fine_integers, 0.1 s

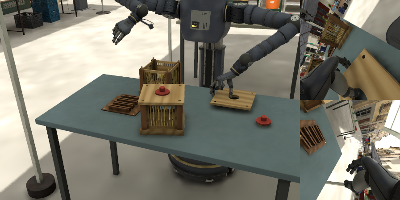R 518 -338 292, 17 -61 -77, 98 14 11, 24, tips 15 27 125, 24 67 126, 7 66 125, -10 40 66, -21 39 60. L 435 255 36, 34 4 -94, -10 100 0, 74, tips 15 -2 124, 24 -91 126, 7 -91 125, -10 -40 66, -21 -39 60. Base. Camera 1951 722 783, -77 -46 -44, -50 87 -5
51846,-33832,29231,16837,18753,-4810,2436,1474,2691,12468,2394,6652,12559,673,6601,12530,-992,3997,6602,-2100,3889,5978,43541,25474,3552,-1328,27864,276,7391,1503,-220,12445,2388,-9137,12554,663,-9085,12519,-1007,-4027,6621,-2124,-3948,5971,0,0,0

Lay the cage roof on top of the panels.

51841,-33840,29226,16838,18753,-4814,2437,1476,2689,12469,2393,6670,12556,671,6590,12526,-998,3991,6587,-2083,3927,5945,43552,25478,3439,-1330,27862,282,6962,1503,-120,12445,2388,-8737,12554,663,-8585,12519,-1010,-4029,6627,-2115,-3967,5946,3,0,-2
